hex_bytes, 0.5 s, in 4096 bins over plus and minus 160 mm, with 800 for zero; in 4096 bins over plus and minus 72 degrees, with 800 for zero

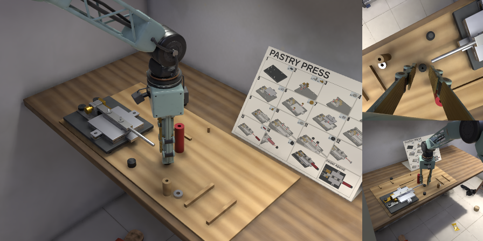R -41 787 904, 0 100 0, -19 0 98, 40. Base. Camera 844, 0 60 80, 100 0 0

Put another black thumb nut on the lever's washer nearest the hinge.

8017FD8C4800800800C5D800800800
